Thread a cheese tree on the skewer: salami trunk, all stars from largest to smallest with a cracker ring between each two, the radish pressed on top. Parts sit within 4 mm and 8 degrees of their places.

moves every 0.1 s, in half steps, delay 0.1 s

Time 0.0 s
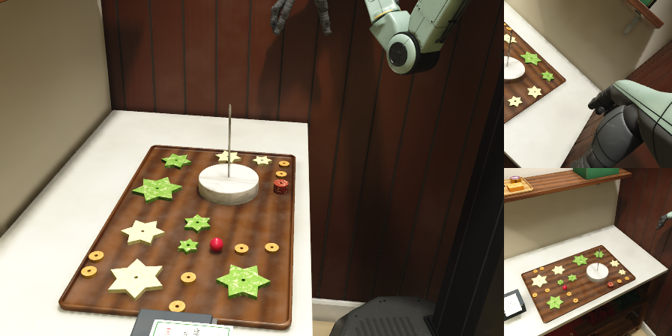C528 R539578602500600500400500492115t519487648i527625649m505626650r484626645e602579555

hold
B500500502
B501500509
B502500519
B503500528
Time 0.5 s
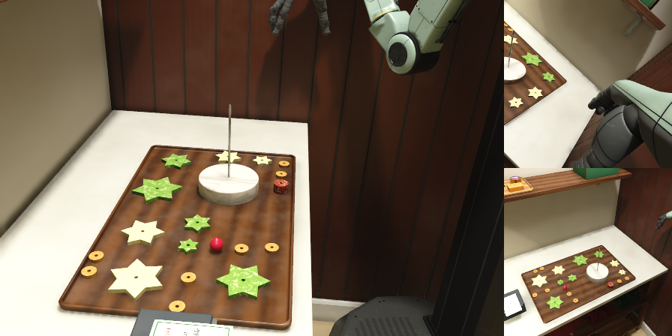C528 R537578600500600500401500489115t519487648i527625649m505626650r484626645e601579554

R498500498 B504500535
R498500498 B504500543
R498500498 B505500550
B506500555
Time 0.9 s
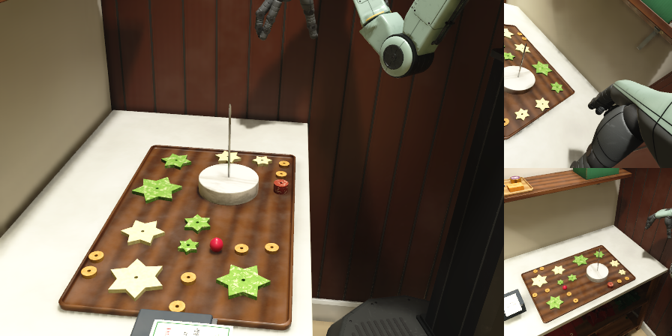C528 R528578587500600500402500478115t519487648i527625649m505626650r484626645e597579550

B506500559
B506500562
B507500564
B507500565
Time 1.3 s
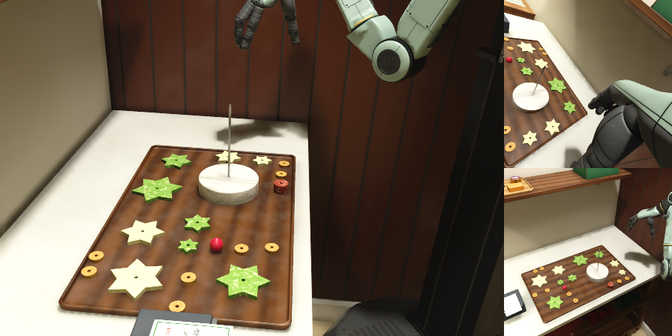C528 R515578565500600500408500461115t519487648i527625649m505626650r484626645e590579541

B506500565
B506500563
B506500559
B506500555
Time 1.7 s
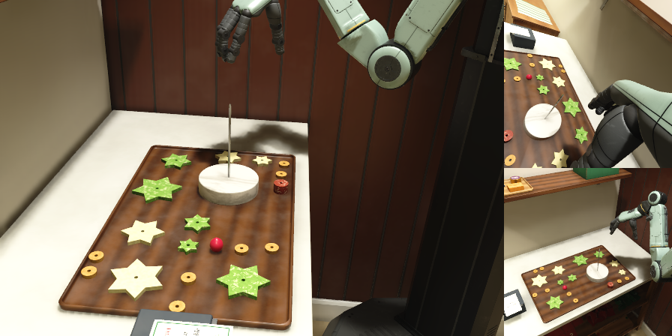C528 R507578539500600500417500444115t519487648i527625649m505626650r484626645e585579530

B506500550
B505500543
B504500535
B503500527
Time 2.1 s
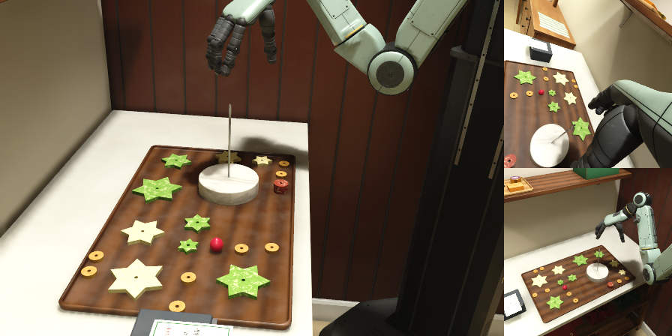C528 R504578519500600500426500432115t519487648i527625649m505626650r484626645e582579521

B502500519
R500500503 B501500510
R500500503
hold
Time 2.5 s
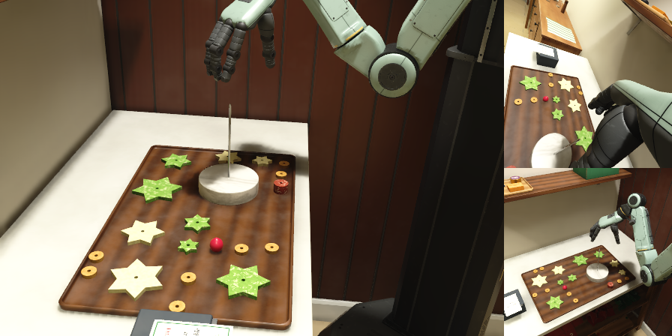C528 R503578512500600500430500429115t519487648i527625649m505626650r484626645e582579517

hold
hold
hold
E498499
E481490
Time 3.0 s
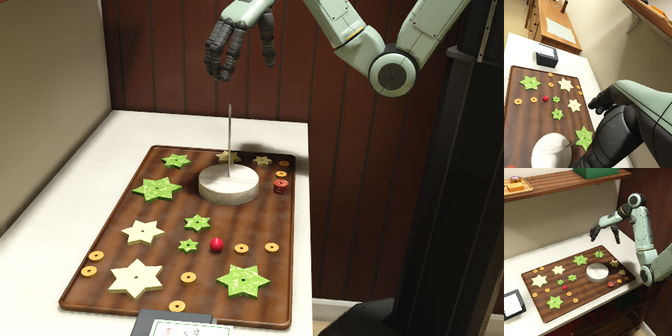C528 R503578512500600500430500429115t519487648i527625649m505626650r484626645e582579517

E452474
E424459
E411452
E421457
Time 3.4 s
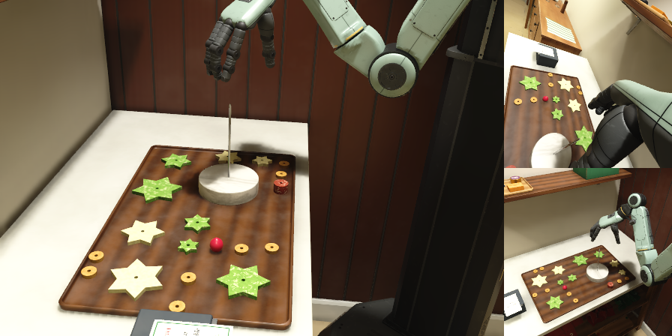C528 R503578512500600500430500429115t519487648i527625649m505626650r484626645e582579517

E449473
hold
hold
hold
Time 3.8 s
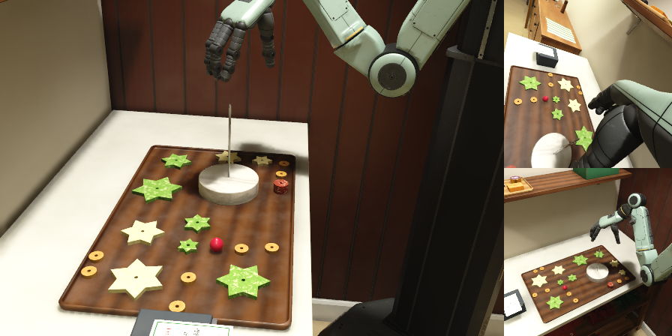C528 R503578512500600500430500429115t519487648i527625649m505626650r484626645e582579517

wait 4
Ri498500500m500490500r500497500
Ri496500500m500464493r500471500
Ri494500499m501438469r501436480
Ri494500499m502442451r502432450
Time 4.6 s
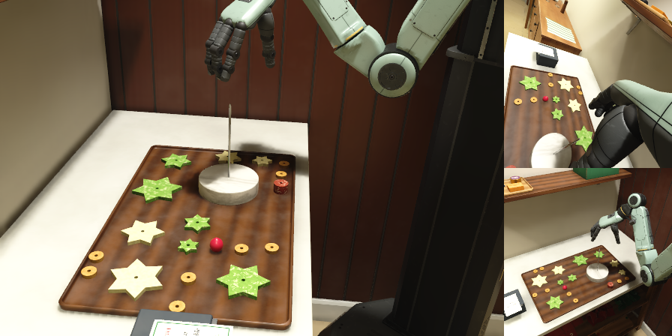C528 R503578512500600500430500429111t519487648i525625649m505611649r484617646e582579517

Rm504467451r503457443
Rr502486460
Rm500499489
Rm500500496r500499492
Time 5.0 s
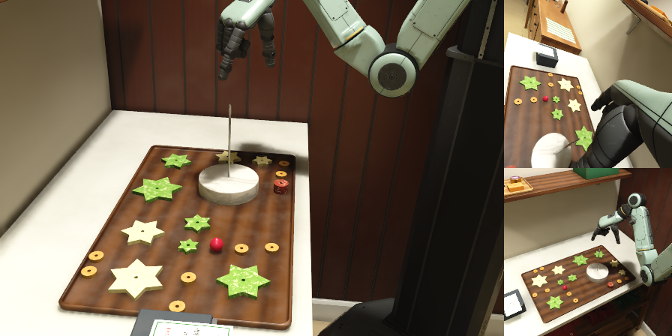C528 R503578512500600500430500429082t519487647i519625648m508553593r486548588e582579517

Rr500501495
Rr500501497
hold
R503502499500504500500t500503501i500490502
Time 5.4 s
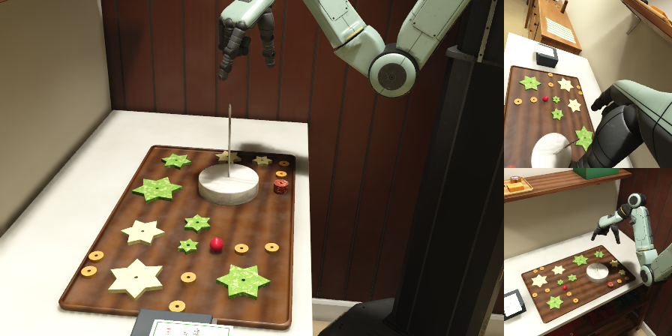C528 R503578512500600500430500429083t519487647i519625648m508553590r487549580e582579517

R504508500498512499500t500507501i500487502
R510514498498522499500t500510501i500486501
R514518497499532497500t500510500i500489500
R514522497497538497500t500510500i500489499
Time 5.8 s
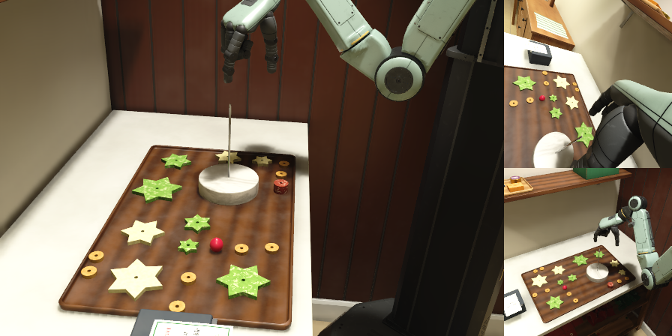C528 R505581512501600499419500441064t520497649i519608650m508553590r487549580e587581515

R514522497496538498500t500510500i500489493
R515522496496536498500t500510500i501489488
R514524497496538498500t500510496i502491484
R515524500496538498500t500511489i501497492
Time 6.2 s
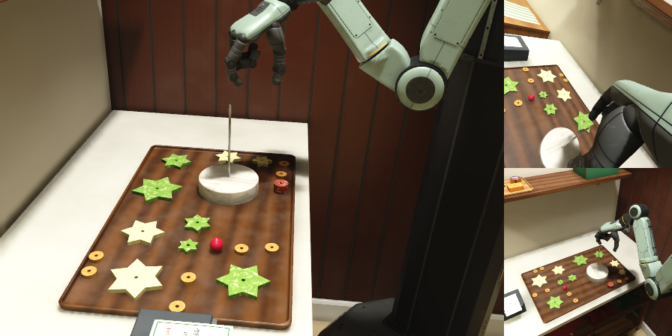C528 R508586511502600495407500463046t520508649i520594640m508553589r487549580e595583512

R516524498496538500500t501510484i501497493
R514522497496538500500t502508485
R512522498496536500500i501498497
R512524498497536501500t499501500i500499499
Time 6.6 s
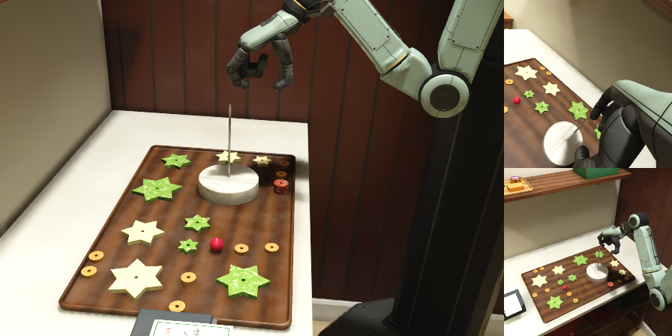C528 R511591511500600491400500495030t522522630i522589630m508553589r487549580e608586507

R512526498498538499500t500506500i501493498m500500497r500500497
R512524498496538500500t500501498i500499500m500499500r500499500
R512524498496538500500t501503498i501497499m500499500r500500499
R512526498497538501500t500498498i499504501m500500502r500500501
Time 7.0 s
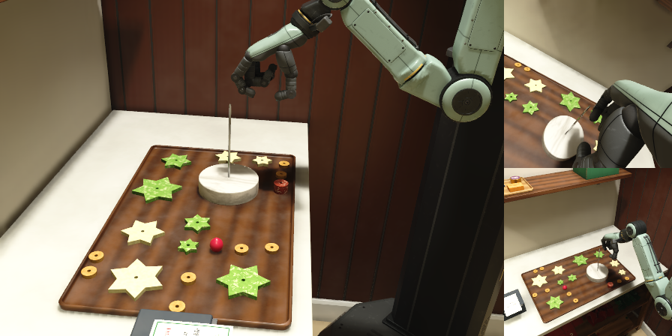C528 R513596511498599488402500521025t522525630i522586630m508552588r487548579e616586505

R509526500497536503500t500499499
R509526500497536503500r500500501
R510526498497538501500
R510526498497538501500
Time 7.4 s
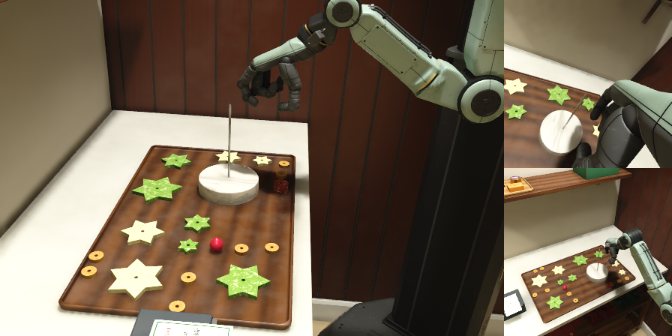C528 R515602510493599487412500548028t522524629i522589630m508553590r487548579e623586505

R510528498497538503500
R510530498497538503500
R510528498497538503500
R511528496497538503500
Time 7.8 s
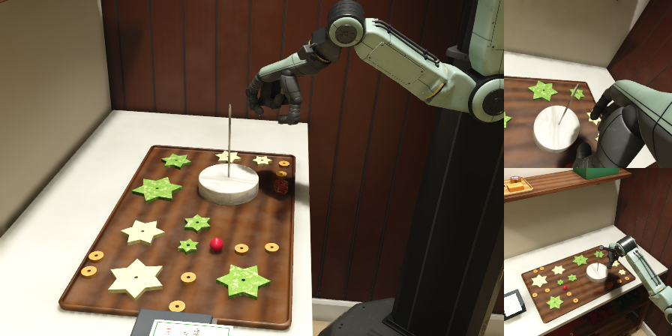C528 R517609510486598488432500574028t522524629i522589630m508553590r487548580e628586506

R511530496497536503500
R509530495498536504500
R510530498498538504500
R511530496498538504500
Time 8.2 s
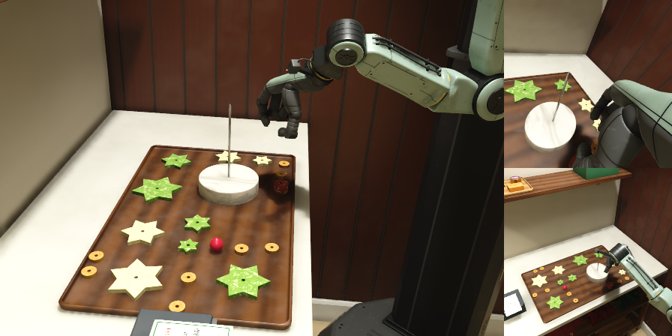C528 R519614509481598490453500588028t522524629i522589630m508553590r487548580e629586507

R511530496498538504500
R511530496498538504500
R511530496498538504500
R511532494498538504500
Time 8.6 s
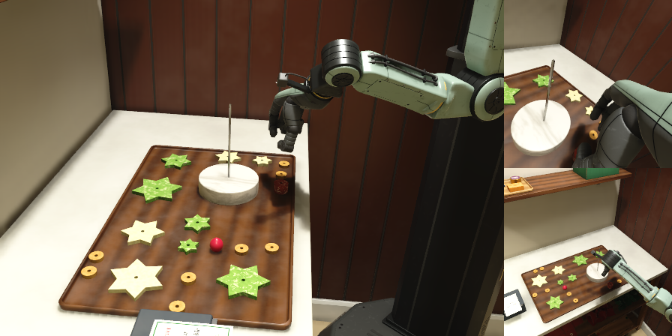C528 R521621509475597495481500598028t522524629i522589630m508553590r487548580e626586507

R511532494498536504500
R511530496500534504500
R510526498501532503500
R508520497499524502500
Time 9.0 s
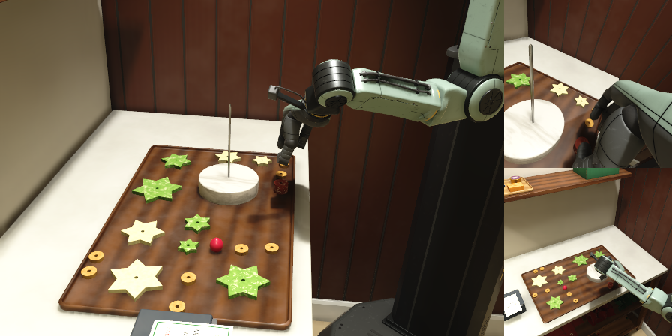C528 R524628508471596503508500600028t522524629i522589630m508553590r487548580e622586506

R505512498500514500500
R503504499500506500500
R500502500498502499500
hold
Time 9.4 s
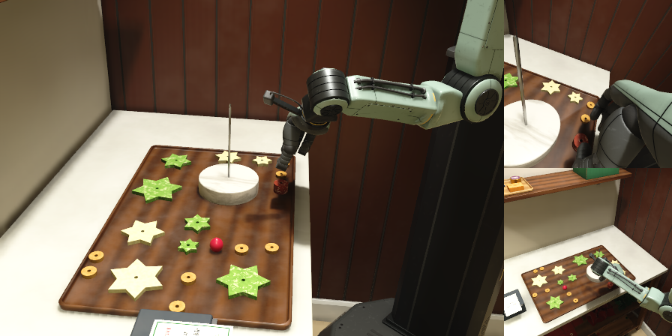C528 R525630508471596506518500598028t522524629i522589630m508553590r487548580e619586505

hold
hold
R500510500e500510500
R500526500e500526500
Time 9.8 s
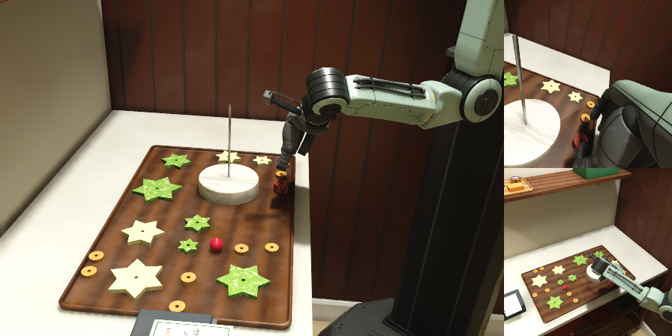C528 R524631508471596505518500598028t522524629i522589630m508553590r487548580e619586505

R500540500e500538500
R500544500e500542500
R500542500e500542500
R500532500e500540500
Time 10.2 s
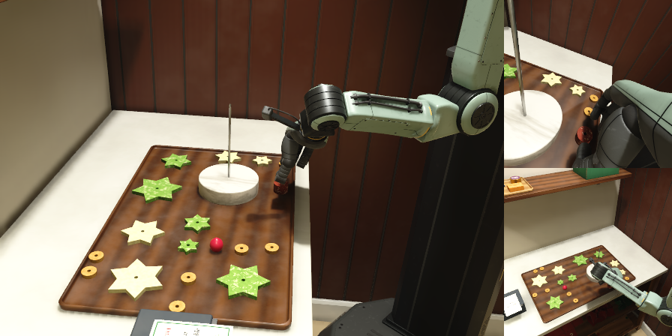C528 R525640508472596505518500598028t522524629i522589630m508553590r487548580e619593505

R500516500e500524500
hold
hold
hold
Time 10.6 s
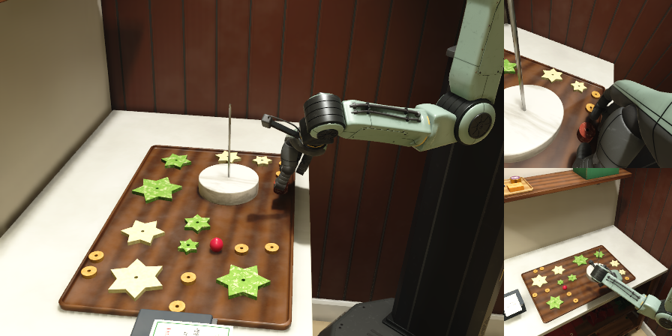C528 R524643508471596505518500598028t522524629i522589630m508553590r487548580e619599505

hold
R506508511
R512518523
R510528522
R506534511502500501500
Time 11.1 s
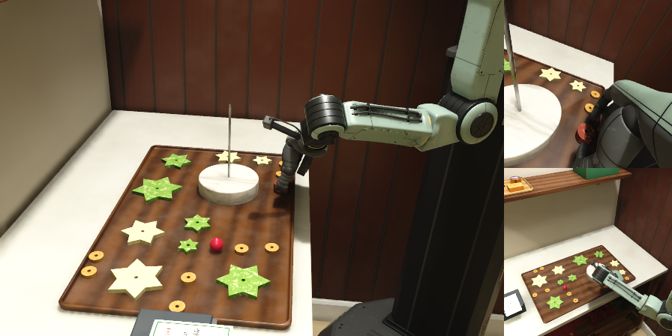C528 R526645511472596505518500598028t522524629i522589630m508553590r487548580e622599506

R503534503
R500530500
R500524500
R500518500
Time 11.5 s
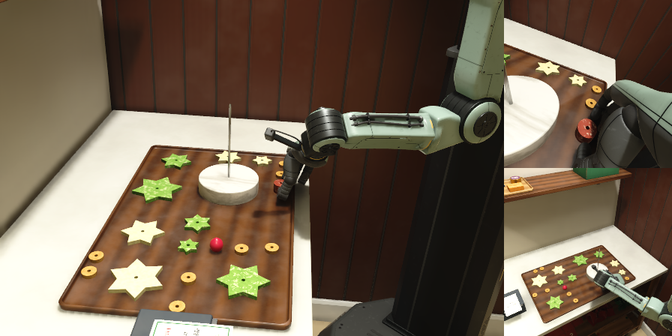C528 R526653512471596506518499598028t522524629i522589630m508553590r487548580e623599506

R502510501
hold
hold
R495498502t500503501i500497501
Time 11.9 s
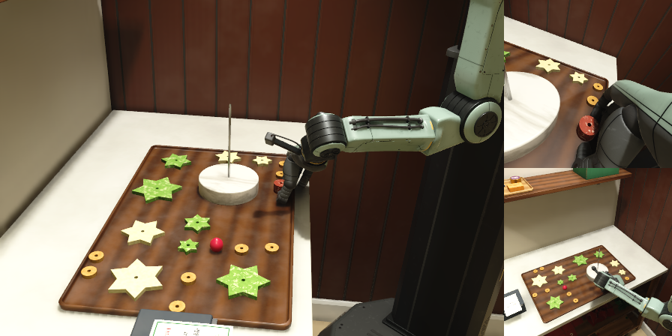C528 R526653512471596506518500598028t522524628i522589630m508553590r487548580e623599506

R490492502t500505501i500496501
R493492501i501495500
Rt501504500i501495500
Rt500503500i500495500
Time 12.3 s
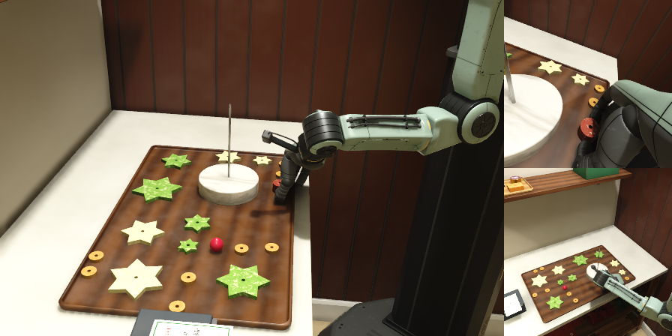C528 R525652512471596505518500598022t522528629i522585631m508553590r487548580e622599506

Ri500495500
R500500500t500502500i501495500
R498498499t500502500i501495500
R498486499500498500500t500499499i500499499
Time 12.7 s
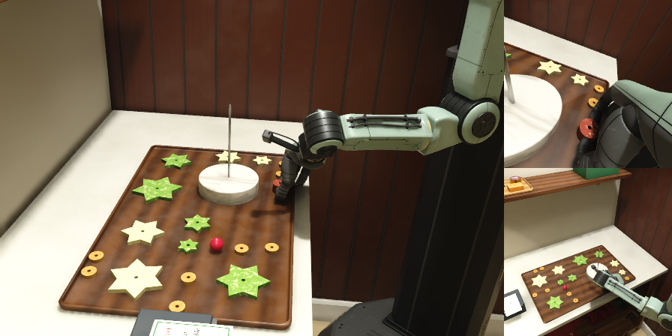C528 R525652512471596506518500598016t522531629i523579631m508553590r487548580e622599506

R500472500500494500500t500501499i500498499m500500498r500500498
R498460504500484500500m500499496r500500496
R494450504500474500500t500503499i500497499
R487444505500468500500m500500496r500500496
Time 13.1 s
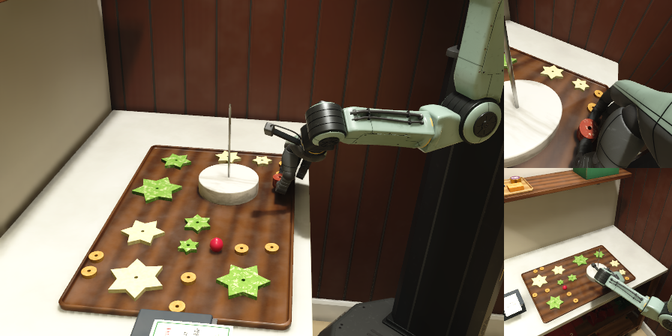C528 R525647512471596504512500599015t522531629i523578631m508552588r487548578e623599507

R482444507500464500500m500500496r500501497
R476442509500462500500
R473442508500462500500m500501497r500501498
R472444510499464502500
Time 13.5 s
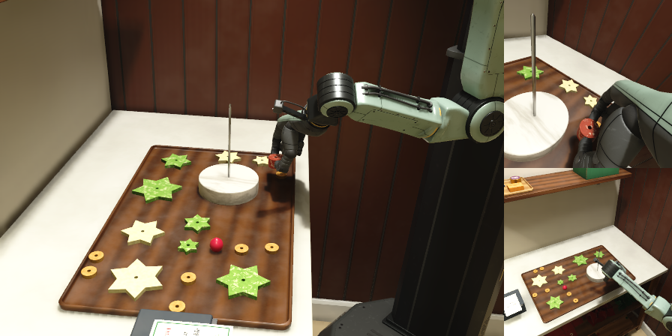C528 R521634513472596496485500599014t522532629i523578631m508552583r487549573e627598507

R469446511501464503500
R470448509502462501500
R470448509500462500500
R471450507500464500500
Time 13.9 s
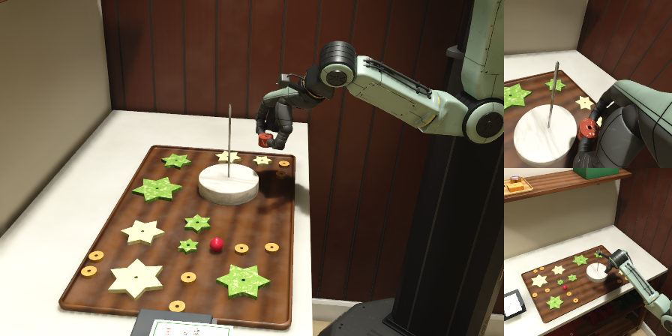C528 R515622515474596488457500591015t522532629i523578631m508553581r487550572e626599506

R473452508502464501500
R475456507499464502500
R477456508499464502500
R480458507500462500500
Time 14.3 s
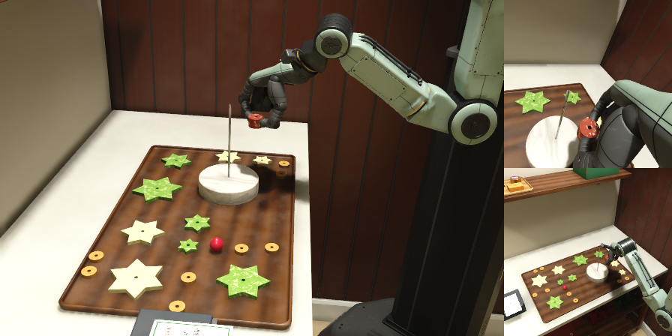C528 R509612516478596481434500575015t522532629i523578631m508553581r487550572e620599505

R482458505500462500500
R482462505500464500500
R485464504500464500500
R485466504500464500500
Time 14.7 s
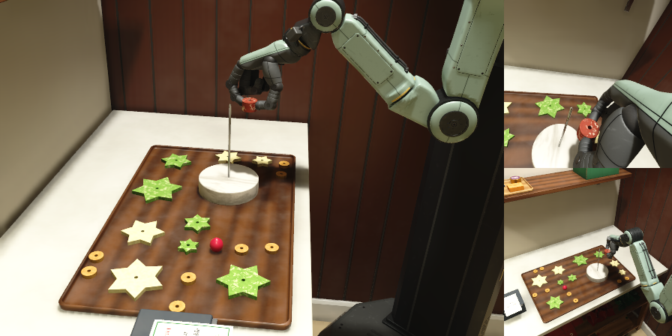C528 R505603517485596476415500553015t522532629i523578631m508553581r487550572e611599506

R483468504500464500500
R482472501500462500500
R480476500498462499500
R476482496498464499500
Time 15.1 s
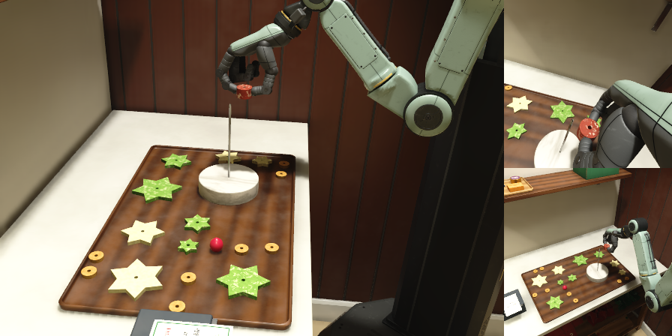C528 R502596518492596473404500527015t522532629i523578631m508553581r487550572e600597511

R473488493500464500500
R476496490500468500500
R479502489500474500500
R487502490499482502500
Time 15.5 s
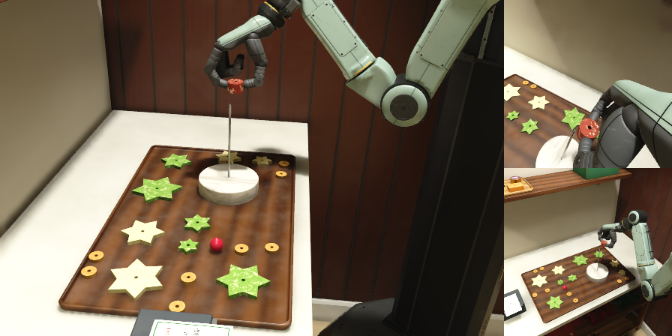C528 R496593516500596471400500500015t522532629i523578631m508553581r487550572e589594515

R493502495497492501500
R496500498498498499500
R498500499500500500500
hold
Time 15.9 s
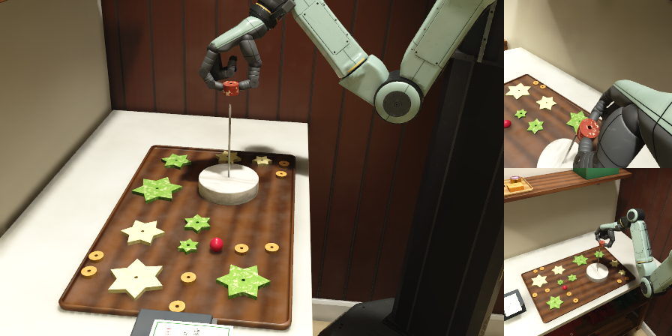C528 R494593515503596471400500491015t522532629i523578631m508553581r487550572e586593516

hold
R502500494
R503502488
R502504486
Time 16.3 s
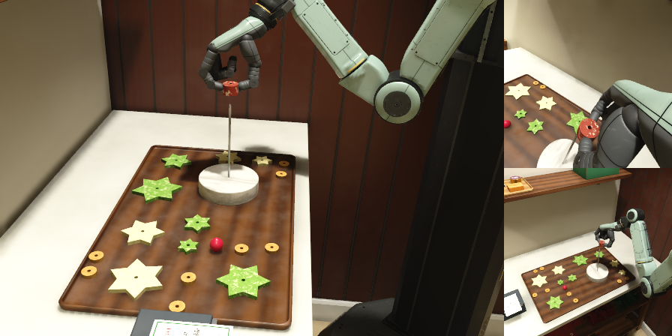C528 R494594515502596471400500492015t522532629i523578631m508553581r487550572e587593516

R502508486
R502512490
R501514494
R501516498
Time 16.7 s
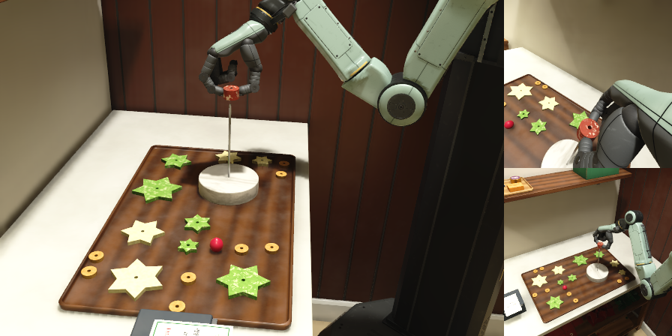C528 R495595512502596471400500492015t522532629i523578631m508553581r487550572e588594515

R500518500
R500522500
R500526500
R502544501
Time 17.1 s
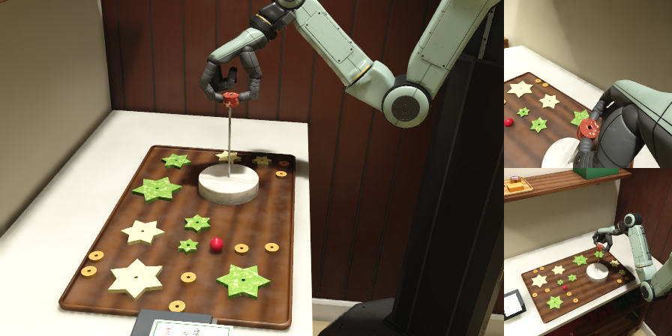C528 R495599511502596471400500492014t522532628i523578630m508553581r487550572e591595514

R500560500
R501576498
R503588499
R502594501
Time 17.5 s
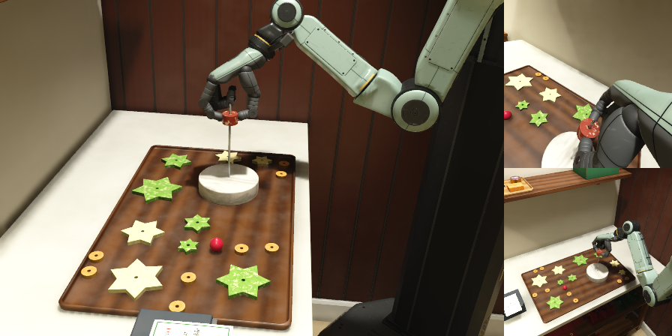C528 R495612511503596471400500492014t522532628i523579630m508553581r487550572e596596512

R500596500
R500594500
R502588501
R502566501
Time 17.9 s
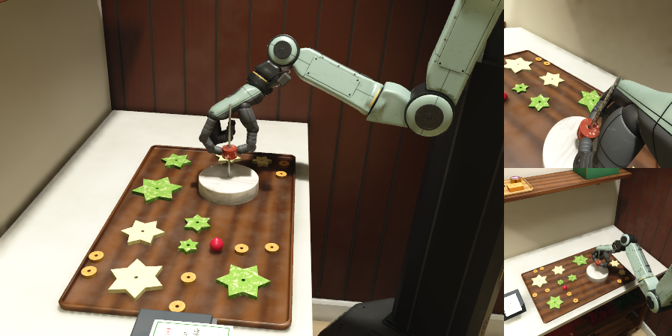C528 R495633511503596471400501491014t522532628i523579630m508553581r487550572e603597510

R500544500
R500522500
hold
hold
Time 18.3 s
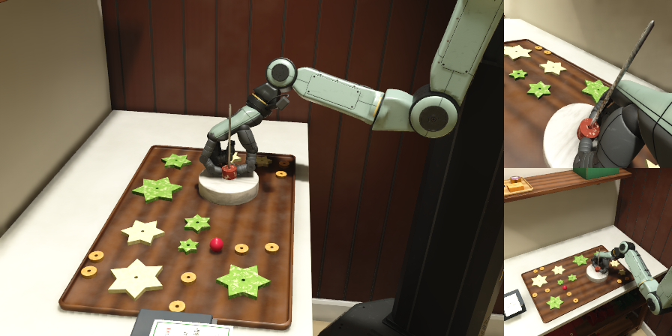C528 R495643512503596471400500492014t522532628i523579630m508553581r487550572e605598509

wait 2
R500498500i500498499
R500496500t500501500i500499500
R500494500t500499500i500501500
R500492500
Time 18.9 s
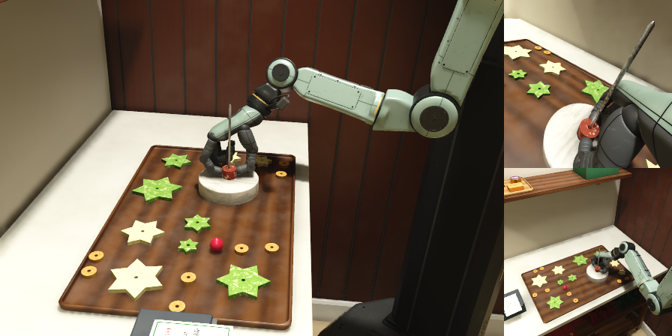C528 R495643512502596471400500492015t522532629i523579631m508553581r487550572e605598509

R500480500t500498500i500501500
R502464501t500498500i500501500
R500454509t500495500i499506500
R499452517t500492501i499509500m500499504r500499504
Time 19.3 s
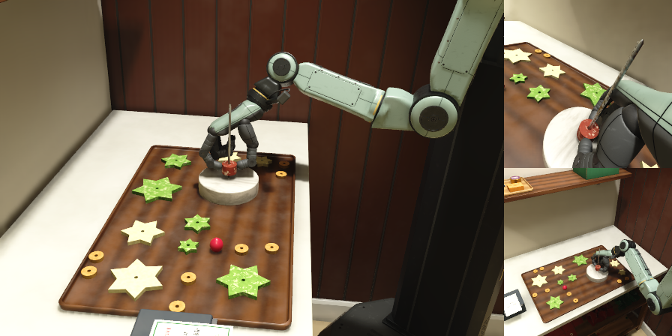C528 R495638512502596471400500492017t522530629i523581631m508553581r487550572e604598509

R497464516t500494500m500499506r500499506
R499480513m500500506r500499506
Rm500500504
Rm500500503r500500502
